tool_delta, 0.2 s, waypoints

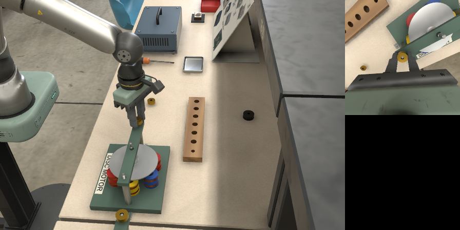R -124 649 771, 0 100 0, -54 0 -84, 25. Camera 782, -3 64 77, 100 4 0

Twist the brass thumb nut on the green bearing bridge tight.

R499500501500500554494
